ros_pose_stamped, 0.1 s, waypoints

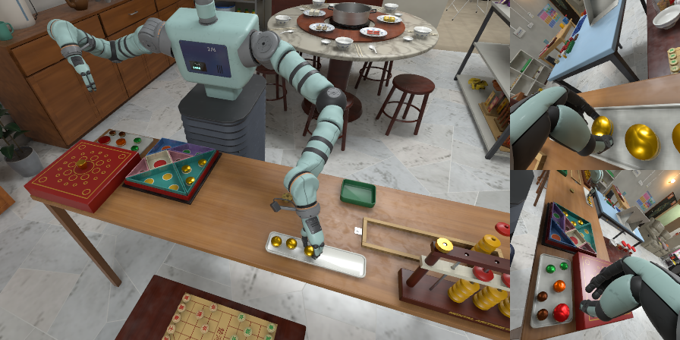R 298 -403 221, -1 0 -100, 63 77 -1, 12, tips 13 27 104, 18 52 105, 3 52 105. L 601 514 19, 0 0 -100, -70 -71 0, 16, tips 13 -20 104, 13 -59 105, 6 -37 60. Base. Camera 1030 500 727, -68 -23 -70, -32 95 -1
right_pose: {position: {x: 0.2985, y: -0.4032, z: 0.2209}, orientation: {x: -0.336, y: -0.942, z: 0.002, w: 0.004}}
right_gripper: {position: 0.0119}
right_thumb: {thumb_x: 0.0126, thumb_y: 0.0271, thumb_z: 0.1042}
right_index: {index_x: 0.0177, index_y: 0.0516, index_z: 0.1054}
right_middle: {middle_x: 0.0031, middle_y: 0.0515, middle_z: 0.1052}
left_pose: {position: {x: 0.6010, y: 0.5136, z: 0.0185}, orientation: {x: -0.925, y: 0.381, z: -0.001, w: 0.000}}
left_gripper: {position: 0.0159}
left_thumb: {thumb_x: 0.0127, thumb_y: -0.0196, thumb_z: 0.1043}
left_index: {index_x: 0.0128, index_y: -0.0593, index_z: 0.1048}
left_middle: {middle_x: 0.0056, middle_y: -0.0369, middle_z: 0.0597}
base: {forward: 0.0000, left: 0.0000, turn_left: 0.000}

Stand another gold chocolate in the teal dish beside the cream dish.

right_pose: {position: {x: 0.2984, y: -0.4034, z: 0.2209}, orientation: {x: -0.336, y: -0.942, z: 0.002, w: 0.004}}
right_gripper: {position: 0.0129}
right_thumb: {thumb_x: 0.0126, thumb_y: 0.0274, thumb_z: 0.1043}
right_index: {index_x: 0.0177, index_y: 0.0514, index_z: 0.1054}
right_middle: {middle_x: 0.0031, middle_y: 0.0509, middle_z: 0.1051}
left_pose: {position: {x: 0.6011, y: 0.5130, z: 0.0337}, orientation: {x: -0.925, y: 0.381, z: -0.001, w: 0.000}}
left_gripper: {position: 0.0011}
left_thumb: {thumb_x: 0.0128, thumb_y: -0.0263, thumb_z: 0.1036}
left_index: {index_x: 0.0137, index_y: -0.0520, index_z: 0.1040}
left_middle: {middle_x: 0.0056, middle_y: -0.0369, middle_z: 0.0565}
base: {forward: 0.0000, left: 0.0001, turn_left: 0.000}
